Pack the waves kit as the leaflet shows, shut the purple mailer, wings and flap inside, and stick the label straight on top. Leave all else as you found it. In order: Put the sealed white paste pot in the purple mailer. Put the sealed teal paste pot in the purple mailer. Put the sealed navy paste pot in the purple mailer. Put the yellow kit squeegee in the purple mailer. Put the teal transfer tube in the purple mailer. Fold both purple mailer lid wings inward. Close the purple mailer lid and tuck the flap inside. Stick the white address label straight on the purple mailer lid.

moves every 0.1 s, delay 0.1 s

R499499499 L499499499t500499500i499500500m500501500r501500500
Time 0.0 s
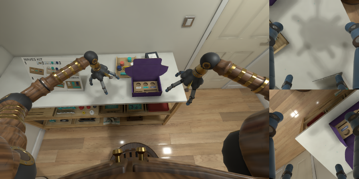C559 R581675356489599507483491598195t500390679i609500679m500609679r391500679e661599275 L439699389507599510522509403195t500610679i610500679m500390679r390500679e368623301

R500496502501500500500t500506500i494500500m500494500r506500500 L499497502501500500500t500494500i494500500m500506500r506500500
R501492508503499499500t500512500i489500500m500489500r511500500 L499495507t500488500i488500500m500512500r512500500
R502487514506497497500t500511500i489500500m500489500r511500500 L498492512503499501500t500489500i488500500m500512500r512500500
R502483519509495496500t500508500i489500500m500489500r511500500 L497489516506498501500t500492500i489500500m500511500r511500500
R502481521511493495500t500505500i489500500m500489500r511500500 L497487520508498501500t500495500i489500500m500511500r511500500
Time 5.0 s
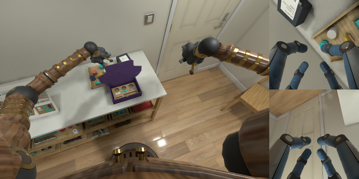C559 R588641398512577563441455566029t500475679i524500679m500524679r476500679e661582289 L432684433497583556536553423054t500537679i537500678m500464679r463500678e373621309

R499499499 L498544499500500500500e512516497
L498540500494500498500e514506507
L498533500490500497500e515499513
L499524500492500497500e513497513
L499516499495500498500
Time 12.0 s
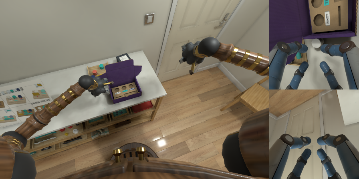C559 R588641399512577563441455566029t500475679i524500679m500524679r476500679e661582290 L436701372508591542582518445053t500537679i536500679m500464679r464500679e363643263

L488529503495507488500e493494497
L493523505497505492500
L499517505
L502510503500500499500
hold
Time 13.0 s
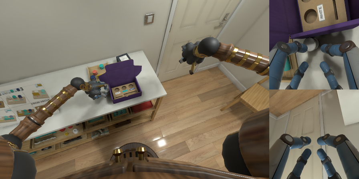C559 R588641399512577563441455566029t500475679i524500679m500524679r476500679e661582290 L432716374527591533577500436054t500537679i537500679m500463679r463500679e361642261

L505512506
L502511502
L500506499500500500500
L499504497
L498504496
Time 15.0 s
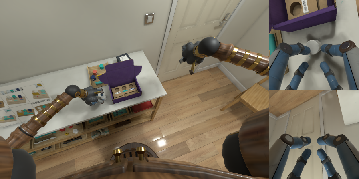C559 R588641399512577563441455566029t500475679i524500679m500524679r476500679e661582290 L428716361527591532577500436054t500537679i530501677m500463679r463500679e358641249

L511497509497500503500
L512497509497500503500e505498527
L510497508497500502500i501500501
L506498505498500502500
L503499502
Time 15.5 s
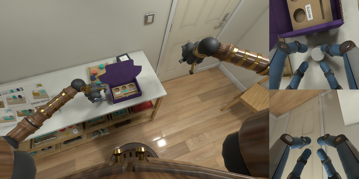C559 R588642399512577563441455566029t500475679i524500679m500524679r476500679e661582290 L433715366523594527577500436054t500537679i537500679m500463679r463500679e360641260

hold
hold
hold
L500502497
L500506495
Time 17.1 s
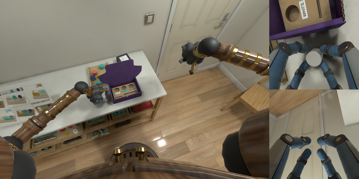C559 R588641399512577563441455566029t500475679i524500679m500524679r476500679e661582290 L434722364522594526577500436040t500529679i531500680m500470679r470500680e362643259

Lt500498497i492500495m500505496r508500495
Lt500495496i487500493m500509494r512500493
Lt500494497i488500494
Lm500507497
hold
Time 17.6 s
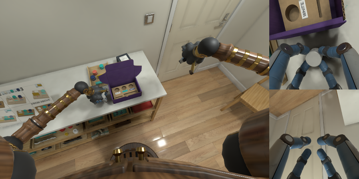C559 R588642399512577563441455566029t500475679i524500679m500524679r476500679e661582290 L434723364522594526577500436037t500529678i529500678m500472677r471500679e362643258

hold
R490503496499497502500 L500491499501501498500r511501495
R480507493497494505500 L499484499503503496500i490501496
R469511491495492507500 L498485498506507494500
R461514489494489509500e495510507 L498489498508509491500
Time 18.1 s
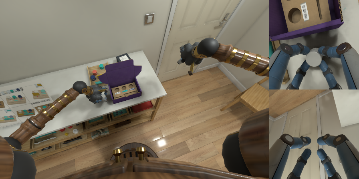C559 R583643398507578562439454565029t500475679i524500679m500524679r475500679e661583290 L434719364525593528575499434037t500529678i529500678m499472677r471500679e360642257

R456517488494487511500e495511506 L498490499509510489500
R454518488495487511500e494514506 L498490498510510489500e489490484
R454518488495487511500 L498490498510510489500e490491484
R454518487494486512500t500497500i503500500m500503500r497500500 L498490499510510489500e493494485
R454519487495486512500t500492500i508500500m500508500r492500500 L499491499511509489500e495497486
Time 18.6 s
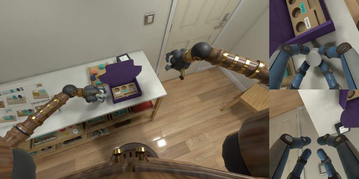C559 R556654391476583550434448555030t500475679i525500679m500525679r475500679e657592294 L434712364549579536560499420037t500529678i529500678m500472677r471500679e354638245

R454519488496486512500t500489500i512500500m500512500r488500500 L498490499511508489500
R454519487496486512500 L498490498512508489500
R454519486496487512500 L499490498512508489500
R455519485496487512500 L499490499512508489500
R456519485496487512500e484520512 L500490499512508490500
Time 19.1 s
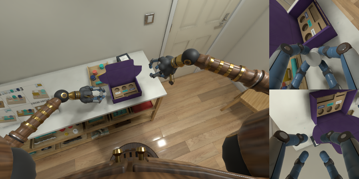C559 R530665384447578533434438543053t500464679i536500679m500536679r463500679e650603299 L434706364569558542548507412037t500529678i529500678m500472677r471500679e357641236

R456520483497487512500e483521511 L500491499513507490500
R456519482498487513500e481525509 L500491499513506490500
R455519482498487513500 L501490499514505490500
R455518483498487512500 L501489498514505490500
R453517486498488512500 L501490498514505489500
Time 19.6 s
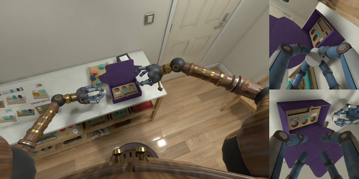C559 R507674375427566515440427532053t500464679i537500679m500537679r463500679e642614303 L435701364582536544540519410037t500529678i529500678m500472677r471500679e368651232

R452516491498488512500 L502490497514504490500
R451515495498488512500e457538512 L502490497514503490500
R450513499499489512500e452536513 L501490496514502490500
R449512502499489512500e447534513 L503491496514502490500
R450511503499489512500e443530513 L503490495514501490500
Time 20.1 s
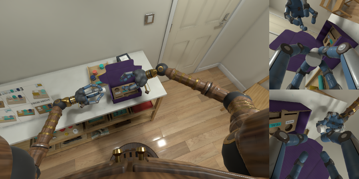C559 R479682371413548494452415522053t500464679i537500679m500537679r463500679e621634309 L435694363589507545540536415037t500529678i529500678m500472677r471500679e383661231

R455510503499491511500e446523512 L504491494514501490500
R461507501500493509500e454516511 L504491493514500490500i490502495m501506497r512501494
R472504497500496506500e469510507 L505492492514499490500
R482501493500498503500 L504492493513499491500
R493499494 L503494495508500495500
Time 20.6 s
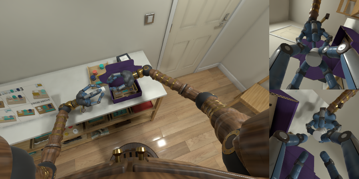C559 R456687371408531477465408517053t500464679i537500679m500537679r463500679e596645315 L437689360588478543548549427037t500529678i529501678m500473677r471500678e397668234

L503498497503500498500
hold
L501499499
Lt500494497i489500496m500505498
hold
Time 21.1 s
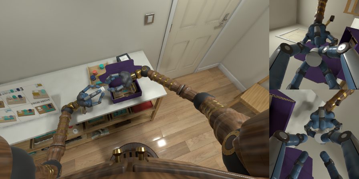C559 R454687370408531477465408517053t500464679i537500679m500537679r463500679e594646315 L437688359586471541551552431037t500529678i529501678m500473677r471500678e400669236

L502499499
R502499500
hold
hold
hold
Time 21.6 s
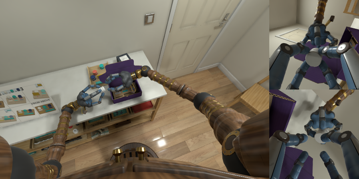C559 R454687370408531477465408517053t500464679i537500679m500537679r463500679e594646315 L438688359586471541551552431037t500529677i529500678m500472677r471500678e401669236

R498498496
R494498494501500499500
R490498491501501498500
R486497488501501498500
R486498488500500498500
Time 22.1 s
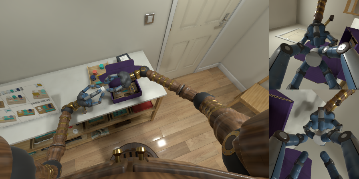C559 R451686368408532478464408516053t500464679i537500679m500537679r463500679e594646316 L437688359586471541551552431037t500529677i529500678m500472677r471500678e401669236

R488499489e496496506
R490499491e496498504
R493499493501500500500
R497499495
hold
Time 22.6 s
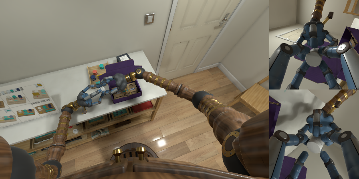C559 R445686363409534478462409516053t500464679i537500679m500537679r463500679e592645317 L438688359586471541551552431037t500529677i529500678m500472677r471500678e401669236

R501499499
Rt500503500i497500500m500497500r503500500
Rt500509500i492500500m500492500r508500500
Rt500512500i488500500m500488500r512500500
Rt500502499i497500499m500497499r503500499
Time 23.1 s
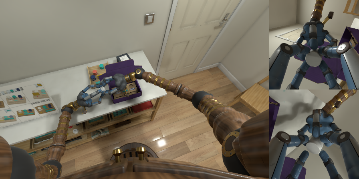C559 R444686363409534478462409516043t500469679i533500679m500532679r468500679e592645317 L438688359586471541551552431037t500528677i529500678m500472677r471500678e401669236

Rt500502497i494500496m500496497r504500497
Rt500504496i492499495m500495496r505500496
Rr506500497
Rt500505498i491499496r506500497
Ri490500496m500494498r507500497
Rt500506497m500494497r508500496
Rr508500497
Ri490499496 Lt500495498i492501497m500504499r509501496
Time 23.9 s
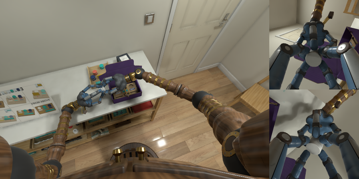C559 R444686363409534478462409516037t500471677i531500678m500528677r471500677e592645317 L438688359586471541551552431037t500528677i529500678m500472678r471500678e401669236

Rt500505498 Lt500498499i497500499m500501499r503500499
Lt500501500i501500500m500499500r499500500
Lt500501500i501500500r499500500
Lt500502500i502500500m500498500r498500500
Lt500503500i502500500m500498500r498500500
Lt500504500i504500500m500496500r496500500
Li504500500
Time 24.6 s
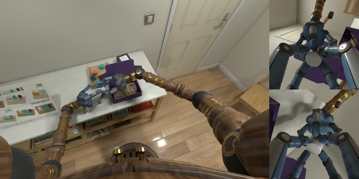C559 R444686363409534478462409516037t500471678i531500678m500528677r471500678e592645317 L438688359586471541551552431044t500532678i532500679m500468678r467500679e401669236

Lt500503501i504500500m500496501r497500500
Lr498500500
R502499499i490499495m501495498r508499497 L500499498t500502501m500497501r498500500
R507499503504500499500 L491500492
R512498506508500498500 L482500487t500501500e489495496
R514498507513499497500 L479500493499500502500t500501500e484494500
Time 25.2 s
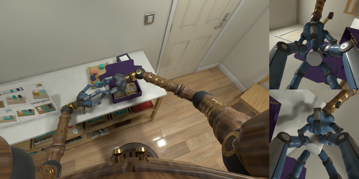C559 R445686364409535479462409514037t500471678i530500678m500528677r471500678e593645317 L436688358586471541551552431052t500536679i536500679m500464679r464500679e400669235

R512500507516498495500 L481500504498500504500e483494507
R510502507517498494500 L481500521494498508500e477491512
R510502507517498495500 L480499534491496512500e471486514
R510503507517497495500 L482499539490495514500e469483516
R509504505517496494500 L485499541490494514500e469482518
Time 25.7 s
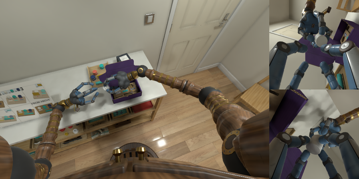C559 R452687369413548488454412486037t500471678i530499677m500528677r470500678e600639320 L424689365588484545546551428053t500537679i536500679m500464679r463500679e389664238

R509505505517497493500 L489500542490493514500e471481520
R508506505517497493500 L493501542490493515500
R508506506516496493500 L496502542489493515500
R507506506516496492500m500495498r508498496 L498502542489493515500
R506507505516496492500 L499503541490493515500e473472532
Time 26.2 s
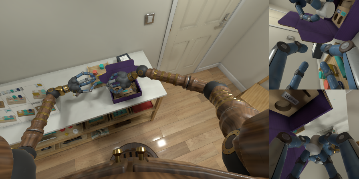C559 R456692373420560500446428456037t500471678i530499677m500528677r470500678e604631325 L418691389583517553540548422053t500537679i536500679m500464679r463500679e373653251

R505507505516496492500 L499504540490493515500e473468537
R505508504516496491500 L499504539490493515500e477465541
R506508504515496491500 L501505539491493515500e482462545
R505508504515495491500 L502508538491493515500
R504509504515495490500 L504510537490493516500
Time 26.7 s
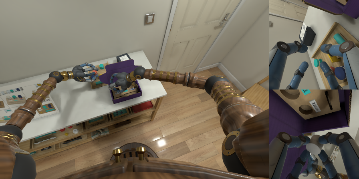C559 R459697377431571515441457432037t500471678i530499677m500528677r471499677e603626329 L417696414567550555536543417053t500537679i536500679m500464679r463500679e359632277

R504510504514496490500 L505510536490493516500
R504510503514496490500 L505511536491493515500e508458559
R503509503514495489500 L504512535491493515500
R502509503514495488500 L504511535491493516500
R503510503514496488500 L504510535491493516500
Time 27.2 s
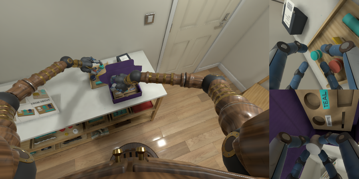C559 R461703379443577527443486419037t500471678i530499677m500528677r471499677e599626331 L418702432546573550535537414053t500537679i536500679m500464679r463500679e362614301

R503511502513496488500 L504510533492494515500
R502511501512496487500 L504508526493495513500e546485544
R501511500511496487500 L503506518495496510500e539489533
R501512499510496489500 L500502508498497506500
R501512499507497491500 L500500500
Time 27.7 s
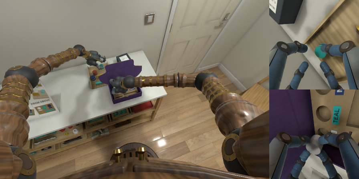C559 R462709381458581542451519415037t500471678i530499677m500528677r470499677e590625334 L419708448523588542534533412053t500537679i536500679m500464679r463500679e381603324

R500507498 L499498498
R500501498501500499500
R501499499
hold
hold
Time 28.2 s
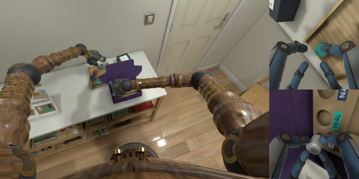C559 R462713381464581546455528415037t500471678i530499677m500528677r470499677e587626336 L419708449521588542535534412053t500537679i536500679m500464679r463500679e383603326

hold
hold
L501498497
Rt500506497m499496498r509499496
hold
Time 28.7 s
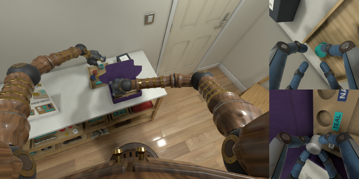C559 R462713382463581546455528415037t500471677i530499677m500528677r471499677e587626336 L419708449521588542535534412053t500537679i536500679m500464679r463500679e382603325

hold
R502501497499500498500
R503502496497500497500
R502502498
R502503499
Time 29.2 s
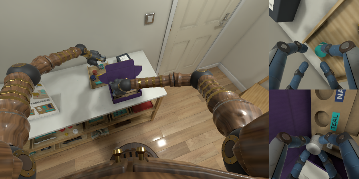C559 R463713381466583544456527414037t500472677i529500677m499529677r470500677e586625337 L419708449521588542535534412053t500537679i536500679m500464679r463500679e382603325

R502506498499500500500
R502507498497500499500
R500505501491500497500
R499502504487500496500
R498500504489500497500
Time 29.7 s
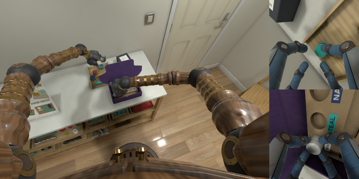C559 R463717381468588536456520412037t500472677i529500677m499529677r470500677e583623338 L419708449521588542535534412053t500537679i536500679m500464679r463500679e382603326

R499500502t500505498i492499497m501495498
R501499499498500499500
Rt500504499i494499498m500496499r507499497
Rt500501499i498500499m500499499r502500499
Rt500499500i500500499m499501500r499500500
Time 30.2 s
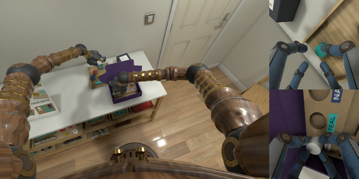C559 R462717382471591529457514411037t500472678i530500677m500529677r471500677e580619341 L419708449521588542535534412053t500537679i536500679m500464679r463500679e382602325

Ri501500500r499500500
Rt500498500i502500500m500502500r498500500
Rm500502500
Rt500497500m500503500r498500500
Rt500497501i502500501m500503501r497500501
Rt500497501i503500501m501503501
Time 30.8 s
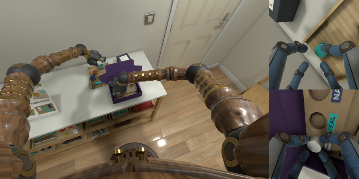C559 R462717382471591529457514411045t500468678i532500677m499532678r467500678e580619341 L419708449521588542535534412053t500537679i536500679m500464679r463500679e382603325

hold
Rt500498500
Rt500499500i503500501
Rr499500500
Ri504501501 L501499499
Ri504501502 L500504499
Ri504501502 L500510498
Ri505501502 L500516498
L501520499500500500500
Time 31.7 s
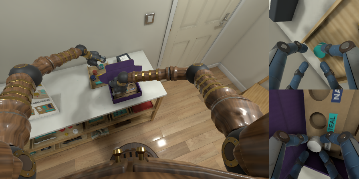C559 R462717382471591529457514411049t500465678i533500678m500534678r465500678e580619342 L418711449521588542535533412053t500537679i536500679m500464679r463500679e384604325

L501518499
Ri505500502 L501513498
Ri506500502 L501505499
hold
hold
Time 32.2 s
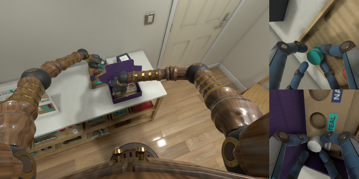C559 R462717382471591529457514411049t500465678i534500678m500534678r465500678e580619342 L418720449521588542535533412053t500537679i536500679m500464679r463500679e390611326

Ri506500502 L501498498t500497500i498500500m500503500r502500500
Ri506500503 Lt500492500i492500500m500508500r508500500
Ri507501503 Lt500488500i488500500m500512500r511500500
Lt500497500i498500500m500502500r502500500
Lt500497498i496500498m500506497r504500498
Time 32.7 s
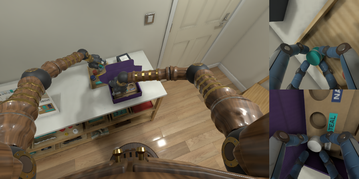C559 R462717382471591529457514411049t500465678i534500678m500534678r465500678e580619342 L418720449521588542535533412040t500529680i530500680m500469680r470500679e390611326

Lt500495496i491500495m500511494r509500495
Lt500493496i489500495m500512494r511500495
Ri508500503
Li491500496r509500496
hold
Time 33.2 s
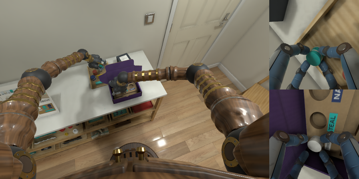C559 R462717382471591529457514411049t500465678i534500678m500534678r465500678e580619342 L418720449521588542535533412039t500529678i529500678m499471678r470500678e390611326

Lm501509496
hold
Ri508501503
Ri509501503 L502498498
L502497498
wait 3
R503492499e501494503 L502488497501499499500
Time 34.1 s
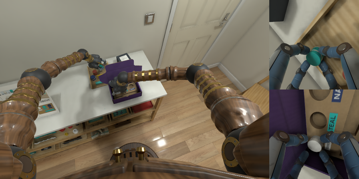C559 R462717382471591529457514411049t500465678i534500679m500534678r465500678e580619342 L418719449521588542535533412039t500529678i529500678m500471678r470500678e390611326

R506483499e506489504 L501477495e486487498
R515474501500500502500i502500500e519486502 L498471486502497498500e471482490
R526469503499501503500i495499498m500501500 L497470475503496496500e460482480
R534467505497501505500i494499498m500501501 L493471464504495494500e453485470
R538467505496501506500 L491474456505495494500e452489462
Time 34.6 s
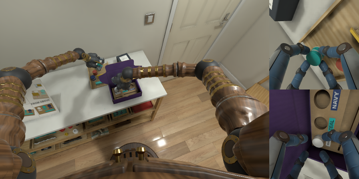C559 R472704383467590528455511411050t500465678i538500680m500535678r465500678e594611341 L417706439523585548543536417039t500529678i529500678m500471678r470500678e369600316

R541467506495501507500 L489479452504495494500e456494457
R541468507494501507500t500501501i497500500m500498500r501500501 L489482451504494494500e462501455
R542469510494501508500t500507501i492500500m500492500r507500501 L490485450503494494500e467508451
R542470512493500508500t500511500i487500500m500488500r512500500 L493487449503494494500e472514447
R543471513493500507500t500503499i496500499m500496499r504500499 L495489448502494494500e478518446
